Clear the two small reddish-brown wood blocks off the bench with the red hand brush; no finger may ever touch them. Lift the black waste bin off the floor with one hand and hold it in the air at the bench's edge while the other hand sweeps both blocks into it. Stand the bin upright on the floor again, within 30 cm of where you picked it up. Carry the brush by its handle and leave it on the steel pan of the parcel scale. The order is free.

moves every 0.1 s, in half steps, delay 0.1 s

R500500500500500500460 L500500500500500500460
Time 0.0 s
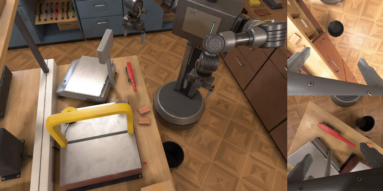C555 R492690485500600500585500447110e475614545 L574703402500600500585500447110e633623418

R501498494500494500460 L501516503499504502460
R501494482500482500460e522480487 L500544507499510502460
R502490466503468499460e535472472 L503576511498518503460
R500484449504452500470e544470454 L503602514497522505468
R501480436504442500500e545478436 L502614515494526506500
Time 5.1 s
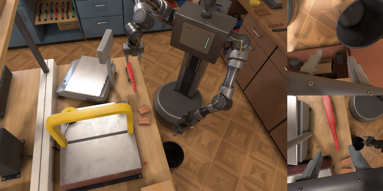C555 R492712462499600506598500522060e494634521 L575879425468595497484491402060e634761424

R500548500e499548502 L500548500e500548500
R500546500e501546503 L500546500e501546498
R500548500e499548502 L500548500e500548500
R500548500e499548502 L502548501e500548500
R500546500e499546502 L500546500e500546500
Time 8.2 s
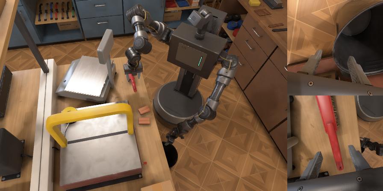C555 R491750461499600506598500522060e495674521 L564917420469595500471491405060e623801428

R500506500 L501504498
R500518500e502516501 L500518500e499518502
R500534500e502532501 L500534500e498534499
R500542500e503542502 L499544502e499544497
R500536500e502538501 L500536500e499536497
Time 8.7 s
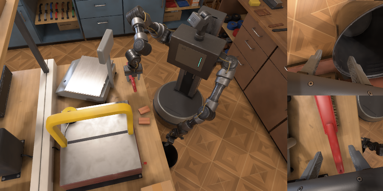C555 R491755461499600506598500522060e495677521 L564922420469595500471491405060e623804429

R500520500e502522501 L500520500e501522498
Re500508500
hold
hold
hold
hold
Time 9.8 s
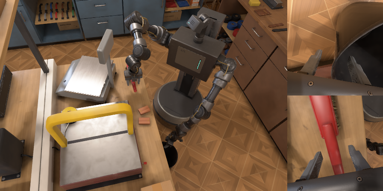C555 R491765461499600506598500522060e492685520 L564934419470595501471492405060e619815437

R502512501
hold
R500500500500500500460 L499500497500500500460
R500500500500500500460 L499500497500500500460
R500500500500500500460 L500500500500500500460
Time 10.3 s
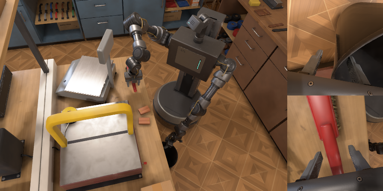C555 R491768461499600506598500522060e491686519 L564936419470595501471492405050e614820447

R500500500500500500460 L500500500500500500460
R500500500500500500460 L500500500500500500472
R500500500500500500471 L500500500
hold
hold
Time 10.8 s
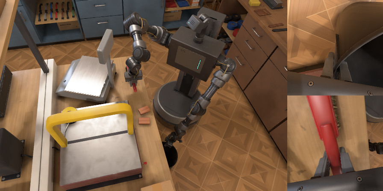C555 R491768461499600506598500522022e491686519 L564936419470595500470490405009e614820447

R500496500 L506498501
R504480498499498502500 L512486503503498499500
R506462494499496502500 L517468503502498501500
R512450491499494502500 L519448504e576460404
R533452473501484503500 L522428506499500502500e587458412
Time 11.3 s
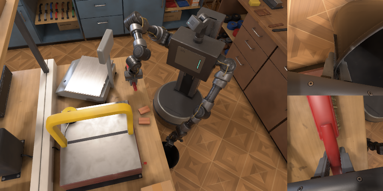C555 R492764460498600505597501524022e492685520 L566933420470595500471490405008e620817438

R554462453498472503500 L522406502492500502500e598452414
R570476437497462505500 L524406503491502504500e585450428
R577488434496458507500 L520424502
R572496438496458507500 L511456502498502503500
R571500440496458507500
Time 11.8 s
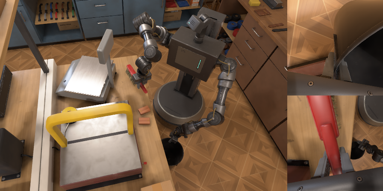C555 R507757446493600501586506551022e508681510 L571914421469595497471487405008e640805419

R570500442496458507500e568500461
R569500443496458507500e567500466
R565498446496460507500e562502470 L500498500
R563498449496458507500e557504471
R558500451494458506500e549506476 L500498500495500501500
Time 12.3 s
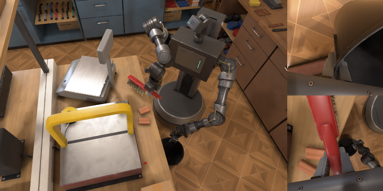C555 R521758434489599495566511574022e520681503 L571914421468595497471487405008e640805419

R557500452494458506500e545506480 L500498500
R551500454494460506500e541508482
R550500455493458503500e536508482
R545500457493458503500
R541498459493458503500
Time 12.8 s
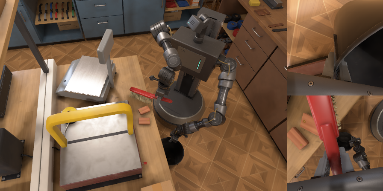C555 R534758422490598486536517592022e530683498 L571914421468595496471486405008e640805419

R536498459492460502500
R534500460492460502500e506518483
R529500459492460502500e503518483
R525500459492458502500e507516485
R523500458493458500500
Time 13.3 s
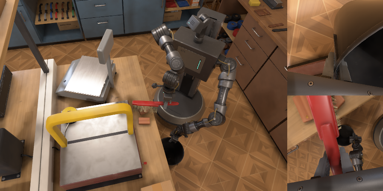C555 R541759412495597477504523597022e533686494 L571914421468595496471486405008e640805419

R520500458492458502500
R516500458492460502500
R514500457492460502500
R508500463493466500500
R506500471493474500500
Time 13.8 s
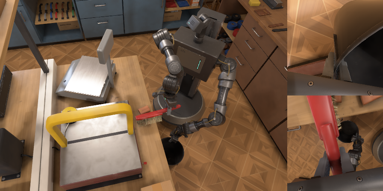C555 R546759401504596471471528591022e534691490 L571914421468595496471486405008e640805419

R502500485495486501500
hold
hold
hold
hold
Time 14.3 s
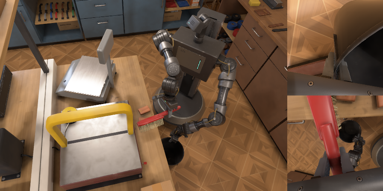C555 R546760398507595469463531588022e534693488 L571914421468595496471486405008e640805419

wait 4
R498520503e487510495
R495540509e473518491
R490542532499500502500e450506505
R483522555e439482529
R483502576e433464546
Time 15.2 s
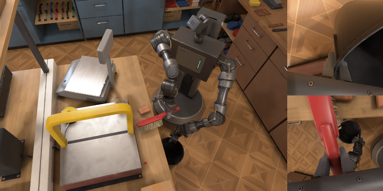C555 R545766400506595469463531588022e529695488 L571914421468595496471486405008e640806419

R482496580e438464549
R483496579e442466549
R483500576e447470550 L502494501
R482498578e450472552 L505470510497508501500
R481496579e453476551 L511440521497518501500
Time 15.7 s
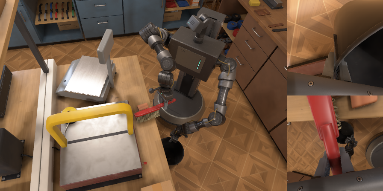C555 R541766418506595469463531587022e514687499 L571914421468595496471486405008e640805419

R481496579e455478552 L517410534497530501500
R482498578e456480553 L520394540497536501500
R482498578e459482553 L521384543497538501500
R482498578e460484555 L520382540499540502500
R481498579e463486555 L520382537499540502500
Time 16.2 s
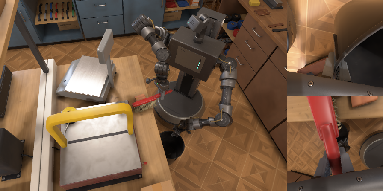C555 R537766436506595469463531587022e503683512 L576895428468595502451485414008e647793410

R482496578e466486557 L519384535499540502500
R484488570e473484556 L517382534497538501500
R485476561501498503500e480484553 L514382534499538502500
R477464547502488504500e485482552 L514382532499538502500
R466460538505478508500e488484551 L513382529499540502500
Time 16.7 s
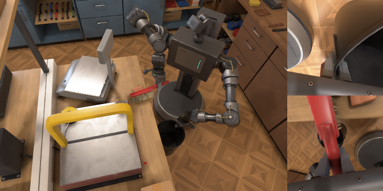C555 R533764453506595469463531587022e495679525 L580868436471595512426486434008e650774403

R451472538507466511500e484490551 L510380527497540501500
R442488547507462511500e477498549 L507382527497540501500
R433500553509458512500e473500549 L505380526499540502500
R431502552509460512500 L503382525498538503500
R431502549508460514500e467514539 L501382522498538503500
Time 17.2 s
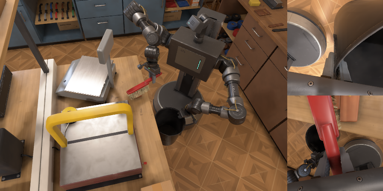C555 R522759463507597476439524576022e489678537 L583840443477595521409487461008e649753400

R428500546508460514500 L499382521498538503500
R427498545508458514500 L494382522499538502500
R423498543509458512500e471518529 L487386522498538503500e487414513
R425496539507458511500e468522523 L474410524500532504500e472430516
R423498535507458511500e468526518 L458434524500526504500e457448516
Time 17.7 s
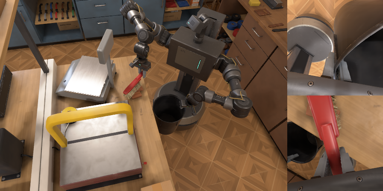C555 R505760475505599485415512552022e483681546 L583814448485595527401487491008e647732401

R420496532508458514500 L439460524501520503500e439468517
R423496531508460514500 L432474524499516502500e429482518
R436494525505466510500 L434482521499512502500e433488518
R452494518504474509500 L443486517500510504500e446492517
R473496510501486505500 L465492512500506504500e472496509
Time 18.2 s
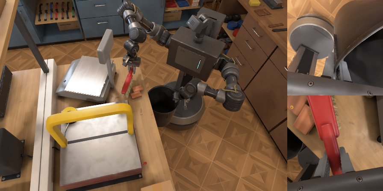C555 R487759482500600493402502522022e479684550 L570804453490595529401488508008e632724406

R489496503 L485496505e492498502
Le503502499
hold
L500496500502500504500
hold
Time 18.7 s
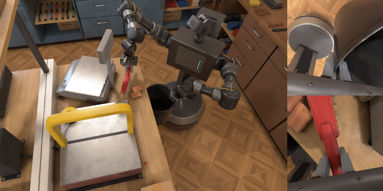C555 R483759484498600494401499516022e479684550 L566803455490595530401487511008e628724408

hold
L500498500
hold
R503502499498498499500
R509516496
R519532495497498498500
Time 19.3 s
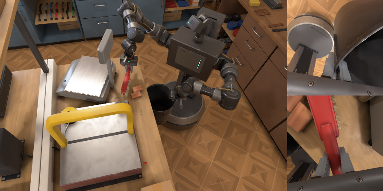C555 R483759484498600494401499516022e479684550 L566803455490595531402486511008e628724407

R525538497498494499500
R528532500497488501500
R533518503497482501500
R538504506497480501500
R544498505498478499500 L500496500500500504500
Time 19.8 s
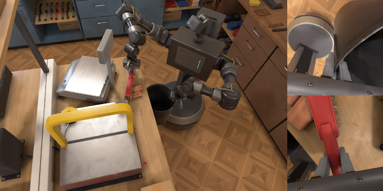C555 R489767483499600494400500509022e477687549 L566803455490595531402486511008e628724407

R542496504500476500500
R543498502500476500500 L500498500
R543498502498476499500 L500498500501500503500
R543498502498478499500
R541496501498478499500
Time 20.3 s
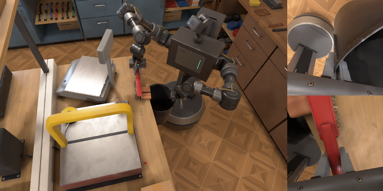C555 R499767484500600494401500490022e478685547 L566803455489595531402486511008e628724407

R538496499498478499500
R533498499498480499500
R521498501
R509498501
L499496502
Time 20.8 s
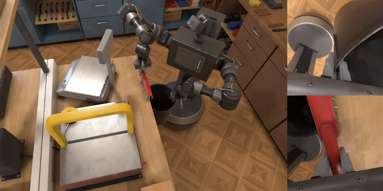C555 R507767484502600494404500474022e480684545 L566803455490595531402486511008e628724407

hold
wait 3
R501498498
hold
hold
hold
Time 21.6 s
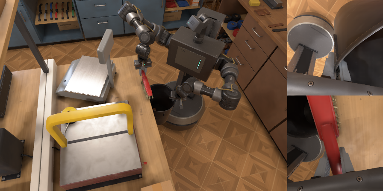C555 R507767484502600494403500474022e480684545 L566803455490595531402486511008e628724407

hold
R495480504 L526500492501496503500
R487466511497502501500e509484524 L551506484501490503500e556504485
R473460519497504501500e505486538 L581518474501482503500e586512477
R464470525497506501500 L589530472500478504500
R459482526 L572558473501472503500
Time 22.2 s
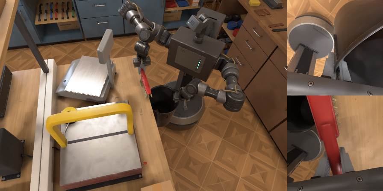C555 R504762485501600494403500475022e481682549 L573805452488595530401486505008e637725405

R464490521500504500500 L546582478502468501500
R478496513 L522600483502466501500
L512604484502466501500
Re498502503 L508606484501466503500e509582493
L505606484499464502500
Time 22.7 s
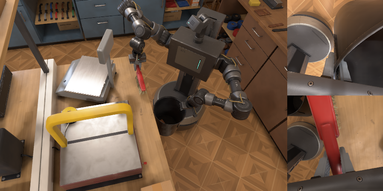C555 R498760489501600494402500478022e479683555 L584824447480594526403485479008e650742400

L500608484499464502500
L499608483499464502500
L498608480501466503500
L496606479499464502500
L494606478499464502500e505576515
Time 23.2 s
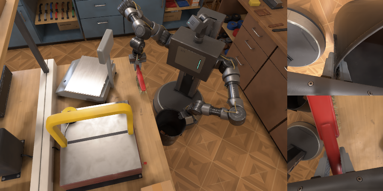C555 R498760489501600494403500478022e479683554 L584853443473594519415486449008e653766401

L493608477499464502500e500576519
L489608475499464502500e498578522
L490606473499464502500
L487604471496464502500
L485606470496464502500
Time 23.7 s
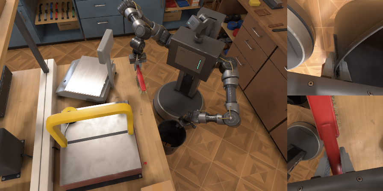C555 R498760489501600494403500478022e479683555 L583877438470595512432487428008e653781405

L484606469496464502500
L485608467499464502500e477570538
L484606465497466501500
L482604464497468501500
L484594472496472502500
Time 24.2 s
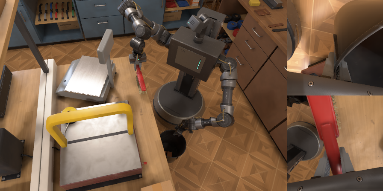C555 R498760489501600494403500478022e479683554 L580903431468595503455488411008e650798413

L487584478496480502500
L490570485495486501500
L493562489
L495560492496494500500
L496558495
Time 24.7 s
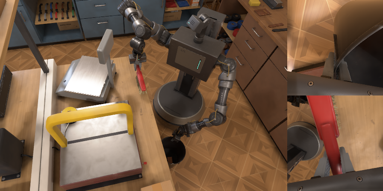C555 R498760489501600494403500478022e479683554 L577924426468595498470487406008e643812424

L497554498
L498546499
L500530500
L499514497496500500540
L500504500500500500540
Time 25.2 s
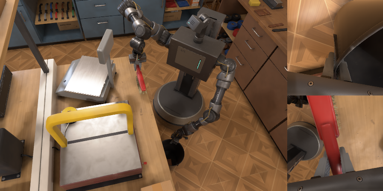C555 R498760489501600494403500478022e479683554 L577936425468595495471486405008e637819433

L503502499502500501540
L503502499502500501540
L502500501501500503527
hold
L500500500500500500500
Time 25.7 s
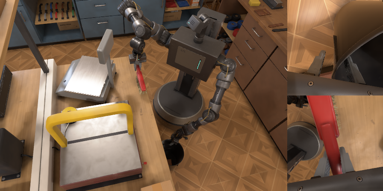C555 R498760489501600494403500478022e479683554 L577936425468595496471486405050e636820434

hold
hold
hold
R500496500 L500498500
R500492500 L502494501e497490493
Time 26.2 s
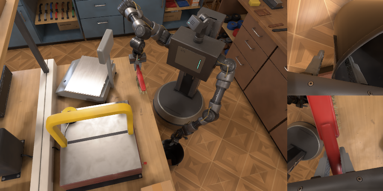C555 R498760489501600494403500478022e479683554 L577936425468595496471486405050e636820434

R500484500e503484502 L500486500e497482493
R500474500e503472502 L500474500e498472496
R503462499e502462501 L500464500e499466502
R502452501e499456502 L500454500e502456501
R502446501e501452503 L500448500e505450496
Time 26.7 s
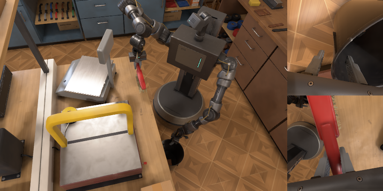C555 R498755489501600494403500478022e480678555 L577931425468595496471486405050e636815433

R500440500e502450504 L501442503e508446491
R500444500e501450503 L502446501e504448493
R500446500e501450503 L500448500e502450497
R500450500e499452502 L498450499e501450498
R500452500e499454502 L498452499e500452500
